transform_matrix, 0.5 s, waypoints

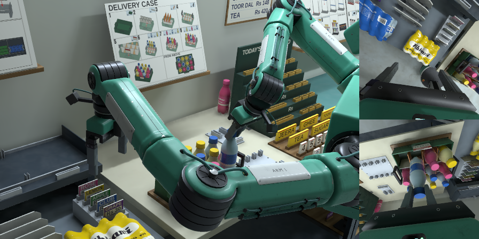R 435 1 245, 44 -16 -89, 34 94 0, 29. L 601 421 308, 0 0 -100, 0 -100 0, 110. Base. Camera 30 1241 901, 39 -81 -43, -89 -46 7
right matrix: -0.833 0.338 0.437 0.435 0.299 0.941 -0.157 0.001 -0.465 0.000 -0.885 0.245; gripper: 0.029
left matrix: 1.000 0.000 -0.004 0.601 0.000 -1.000 -0.005 0.421 -0.004 0.005 -1.000 0.308; gripper: 0.110
base: 0.000 0.000 0.000

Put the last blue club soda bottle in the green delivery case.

right matrix: -0.837 0.342 0.427 0.434 0.308 0.940 -0.149 0.002 -0.452 0.007 -0.892 0.201; gripper: 0.000
left matrix: 1.000 0.000 -0.004 0.601 0.000 -1.000 -0.004 0.421 -0.004 0.004 -1.000 0.308
